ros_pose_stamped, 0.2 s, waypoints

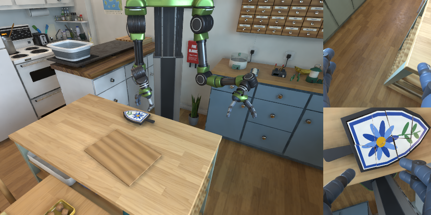R 395 -166 957, -11 -16 -98, -55 -81 20, 70, tips 0 -44 145, 12 43 146, -12 43 147. L 538 425 988, 75 -4 -66, -9 -99 -5, 126, tips 0 75 145, 12 -74 147, -12 -74 147. Base. Camera 1424 -29 1591, -85 -1 -53, -2 100 0
right_pose: {position: {x: 0.3947, y: -0.1664, z: 0.9568}, orientation: {x: 0.951, y: -0.292, z: -0.029, w: 0.095}}
right_gripper: {position: 0.0696}
right_thumb: {thumb_x: 0.0000, thumb_y: -0.0439, thumb_z: 0.1452}
right_index: {index_x: 0.0115, index_y: 0.0427, index_z: 0.1464}
right_middle: {middle_x: -0.0115, middle_y: 0.0430, middle_z: 0.1468}
left_pose: {position: {x: 0.5381, y: 0.4252, z: 0.9876}, orientation: {x: -0.908, y: 0.053, z: -0.415, w: 0.001}}
left_gripper: {position: 0.1261}
left_thumb: {thumb_x: 0.0000, thumb_y: 0.0752, thumb_z: 0.1454}
left_index: {index_x: 0.0115, index_y: -0.0741, index_z: 0.1465}
left_middle: {middle_x: -0.0115, middle_y: -0.0741, middle_z: 0.1465}
base: {forward: 0.0000, left: 0.0000, turn_left: 0.000}

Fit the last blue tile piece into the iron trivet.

right_pose: {position: {x: 0.3595, y: -0.1736, z: 1.0027}, orientation: {x: 0.956, y: -0.293, z: -0.009, w: 0.028}}
right_gripper: {position: 0.0706}
right_thumb: {thumb_x: 0.0000, thumb_y: -0.0441, thumb_z: 0.1452}
right_index: {index_x: 0.0115, index_y: 0.0426, index_z: 0.1463}
right_middle: {middle_x: -0.0115, middle_y: 0.0432, middle_z: 0.1463}
left_pose: {position: {x: 0.5375, y: 0.4250, z: 0.9880}, orientation: {x: -0.908, y: 0.052, z: -0.415, w: 0.000}}
base: {forward: 0.0000, left: 0.0001, turn_left: 0.000}
